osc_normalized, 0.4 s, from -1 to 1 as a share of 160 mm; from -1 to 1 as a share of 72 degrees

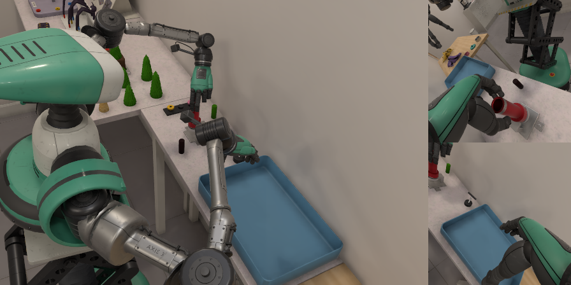R 418 -117 265, 0 0 -100, 92 40 0, 96, tips 15 -12 123, 21 106 124, 4 106 125, -13 107 122, -28 104 102. L 494 312 153, 0 0 -100, 44 90 0, 40, tips 16 -19 124, 23 -74 126, 7 -74 125, -10 -41 60, -22 -40 55. Base. Camera 9 -799 1057, 34 66 -67, 91 -40 7

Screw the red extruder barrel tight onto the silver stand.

[0.000, 0.000, 0.000, 0.000, 0.000, 0.000, -1.00, 0.000, 0.000, 0.000, 0.000, 0.000, 0.000, 0.000, 0.000, 0.000, 0.000, 0.000, 0.000, 0.000, 0.000, 0.000, -0.004, 0.005, 0.004, 0.000, 0.000, 0.000, 0.15, 0.000, 0.000, 0.000, 0.000, 0.000, 0.000, 0.000, 0.000, 0.000, 0.000, 0.015, 0.026, 0.002, 0.003, 0.010, 0.000, 0.000, 0.000]
